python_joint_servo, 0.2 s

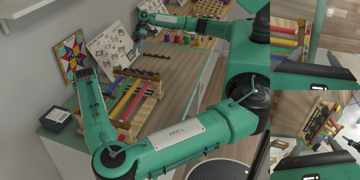R joints 63 53 -50 83 -69 86 -15, 647 -300 1040, -1 69 -73, -65 55 53, 90. L joints 91 48 -86 100 91 -94 -133, 601 258 1032, 0 0 -100, 8 100 0, 90. Torso joints 653. Base. Camera 159 780 1677, 35 -71 -61, -92 -37 -10
right.servo_j([1.097, 0.921, -0.878, 1.442, -1.203, 1.508, -0.259])
right.gripper.move(0.090)
left.servo_j([1.582, 0.841, -1.507, 1.740, 1.588, -1.642, -2.320])
left.gripper.move(0.090)
torso.move(0.653)
base.move(0.000, 0.000, 0.000)

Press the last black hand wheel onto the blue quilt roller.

finish()
